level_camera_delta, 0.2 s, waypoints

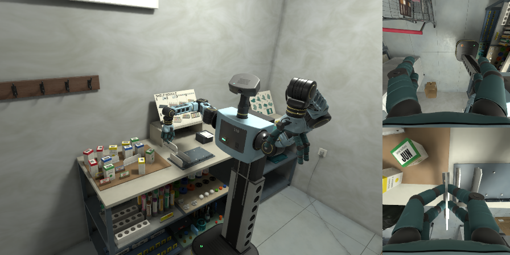R -121 780 1500, 0 100 0, 76 0 65, 0, tips 19 -6 129, 19 7 131, -19 7 130, -19 -6 131. L 358 387 722, 0 100 0, -61 0 79, 112, tips 19 66 131, 19 -66 131, -19 -66 131, -19 66 131. Base. Camera 969, 3 40 91, 100 -6 0

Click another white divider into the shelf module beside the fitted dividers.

R499500499t500526482i500460465m500460466r500539465 L498501498 B492500500
